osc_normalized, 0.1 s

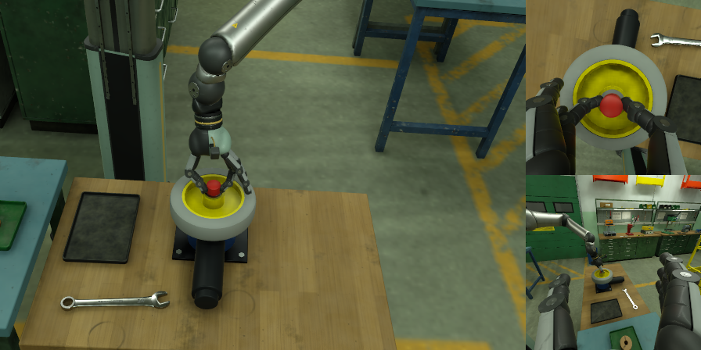R 557 -125 552, 2 100 -7, 100 -1 8, 126, tips 0 -75 145, 23 74 147, 0 74 147, -23 74 147. L 468 448 184, 30 16 -94, 33 -94 -6, 23, tips 0 19 143, 23 -78 145, 0 -21 145, -23 -78 145. Camera 1364 672 1108, -72 -9 -69, -21 97 9

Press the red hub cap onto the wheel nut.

[0.000, 0.000, 0.000, 0.000, 0.000, 0.000, -1.00, 0.000, 0.000, 0.000, 0.000, 0.000, 0.000, 0.000, 0.000, 0.000, 0.000, 0.000, 0.000, 0.000, 0.000, 0.000, 0.000, 0.000, 0.000, 0.88, 0.000, 0.000, 0.000, 0.000, 0.000, 0.000, 0.000, 0.000, 0.000, 0.000, 0.000, 0.000]
